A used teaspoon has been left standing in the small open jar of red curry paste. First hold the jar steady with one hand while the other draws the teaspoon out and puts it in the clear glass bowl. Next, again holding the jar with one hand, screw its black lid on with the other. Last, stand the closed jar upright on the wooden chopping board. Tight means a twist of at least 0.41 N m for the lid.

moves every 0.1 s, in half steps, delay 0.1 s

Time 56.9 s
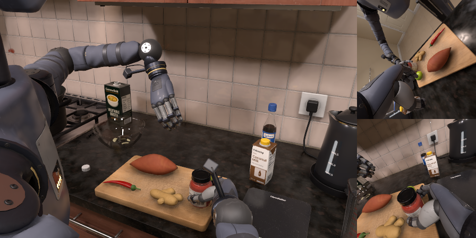C523 R518619414442553562573500568059t516510625i524584626m506584626r490543556l478542551e524588287 L497589464549587510514481597060t515491624i521416625m504415625r487415621l472413609e404551497

Rt499496500i500503500r500498506l500499503
Rr500499504l501498506
Rt499501500l500500503
R502496498r500500502l500500503
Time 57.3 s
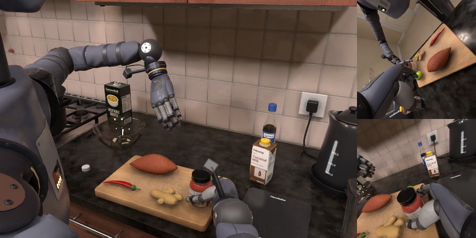C523 R518619414442553562573500568070t515504625i524589626m506589626r490540561l478540555e524588287 L497589464549587510514481597060t515491624i521416625m504415625r487415621l472413609e404551497

R506488492m501500500r500500502l500500502
R511476485r500500502
R517466481r500500502
R523456477r500500502l501500501
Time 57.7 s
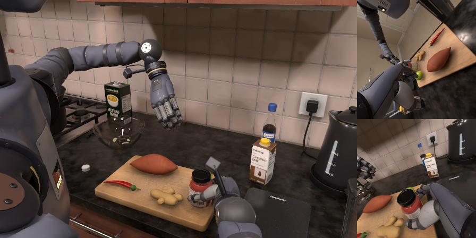C523 R519616412442553562573500568069t515505625i524589626m506589626r490540563l478539558e524585285 L497589464549587510514481597060t515491624i521416625m504415625r487415621l472413609e404551497

R529446471r500500502
R531440468
R530438466
R529440469
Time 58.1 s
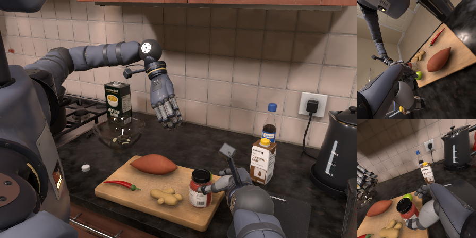C523 R525605406442553562573500568069t515505625i524589626m507589626r490540566l479539559e526577280 L497589464549587510514481597060t515491624i521416625m504415625r487415621l472413609e404551497

R523448475
R517460481
R513472485
R510484492
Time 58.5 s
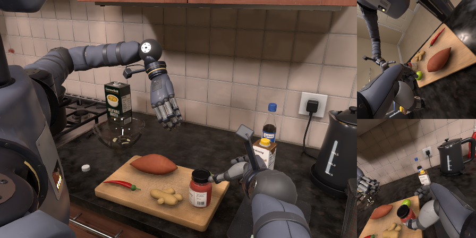C523 R530593400442553562573500568069t515505625i524589626m507589626r490540566l479539559e525572275 L497589464549587510514481597060t515491624i521416625m504415625r487415621l472413609e404551497

hold
hold
hold
hold
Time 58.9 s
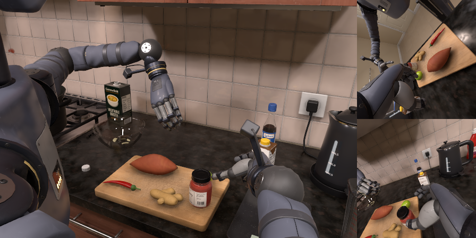C523 R531591399442553562573500568069t515505625i524589626m507589626r490540566l479539559e525571274 L497589464549587510514481597060t515491624i521416625m504415625r487415621l472413609e404551497

hold
hold
hold
hold
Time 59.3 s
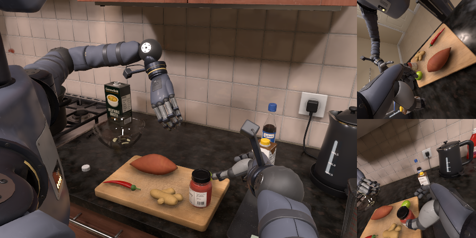C523 R531591399442553562573500568069t515505625i524589626m507589626r490540566l479539559e525571274 L497589464549587510514481597060t515491624i521416625m504415625r487415621l472413609e404551497

hold
hold
hold
hold
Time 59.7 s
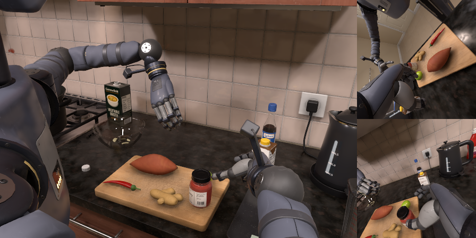C523 R531591399442553562573500568069t515505625i524589626m507589626r490540566l479539559e525571274 L497589464549587510514481597060t515491624i521416625m504415625r487415621l472413609e404551497

done
